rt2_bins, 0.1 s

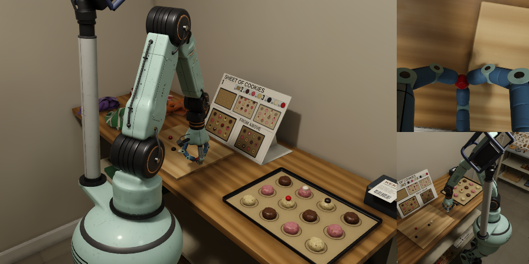R 303 146 59, -1 1 -100, 36 93 0, 14, tips 0 -16 132, 12 7 132, -13 8 132. Base. Camera -448 -835 797, 55 71 -44, 78 -62 -2

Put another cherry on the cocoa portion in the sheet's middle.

0 133 109 128 128 128 128 254 128 128 128 128 128 128 128 128 128 128 128 128
